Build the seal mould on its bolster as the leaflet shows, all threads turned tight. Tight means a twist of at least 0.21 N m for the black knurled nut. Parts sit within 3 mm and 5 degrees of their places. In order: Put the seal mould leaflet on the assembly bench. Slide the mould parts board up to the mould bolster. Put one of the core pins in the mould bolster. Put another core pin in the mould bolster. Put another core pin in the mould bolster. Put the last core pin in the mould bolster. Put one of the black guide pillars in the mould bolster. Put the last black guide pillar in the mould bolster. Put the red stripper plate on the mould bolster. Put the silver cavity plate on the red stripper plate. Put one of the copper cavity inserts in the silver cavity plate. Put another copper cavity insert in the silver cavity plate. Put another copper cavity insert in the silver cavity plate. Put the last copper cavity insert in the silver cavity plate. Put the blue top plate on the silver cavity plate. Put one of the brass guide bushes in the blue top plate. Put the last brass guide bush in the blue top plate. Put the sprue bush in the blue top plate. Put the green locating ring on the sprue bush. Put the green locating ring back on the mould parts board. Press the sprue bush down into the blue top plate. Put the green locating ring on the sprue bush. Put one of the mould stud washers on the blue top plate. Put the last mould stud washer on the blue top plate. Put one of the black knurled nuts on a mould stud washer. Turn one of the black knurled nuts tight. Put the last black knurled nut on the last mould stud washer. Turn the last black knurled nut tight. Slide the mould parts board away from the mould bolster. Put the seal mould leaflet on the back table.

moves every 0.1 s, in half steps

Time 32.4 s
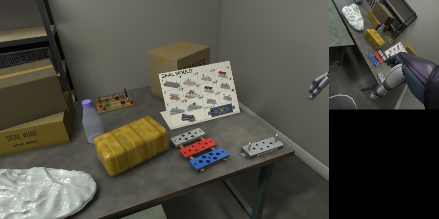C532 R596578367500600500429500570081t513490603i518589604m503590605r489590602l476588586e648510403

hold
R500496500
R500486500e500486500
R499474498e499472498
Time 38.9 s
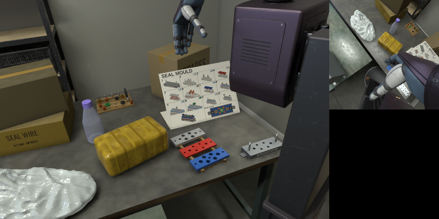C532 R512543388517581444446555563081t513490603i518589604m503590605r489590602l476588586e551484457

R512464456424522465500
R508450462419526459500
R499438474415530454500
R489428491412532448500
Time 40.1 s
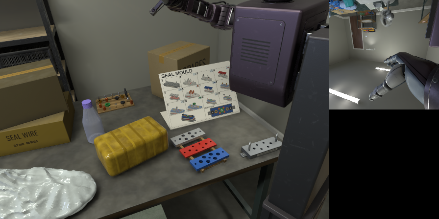C532 R487510412436437456537525410081t513490603i518589604m503590605r489590602l476588586e556553491

R424602652410530408500
R431638651419530409500e581596494
R436660660443534413500e581526513
R449664679463540419500e581472529
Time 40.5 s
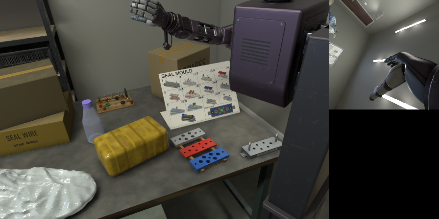C532 R471537446402479500509457410081t513490603i518589604m503590605r489590602l476588586e571571491

R476662708471548422500e581450531
R511656723470554426500e580448524
R528654711458558418500
R534652688440562407500
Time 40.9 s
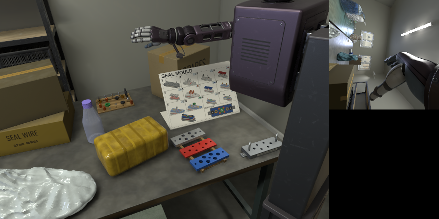C532 R471572491413537532452447430081t513490603i518589604m503590605r489590602l476588586e586560497

R549638662430568404500
R573612647430574413500e494448508
R598584632433580426500e495450507
R612552615440584438500e498446504
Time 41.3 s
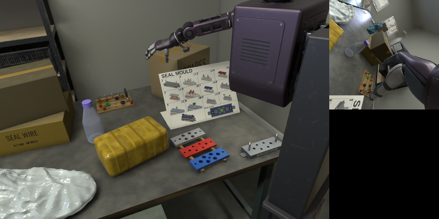C532 R487599522471592527404473491081t513490603i518589604m503590605r489590602l476588586e585550498

R618528597447584446500e497448503
R613506575454580455500
R604492559459578464500
R597480547464572470500
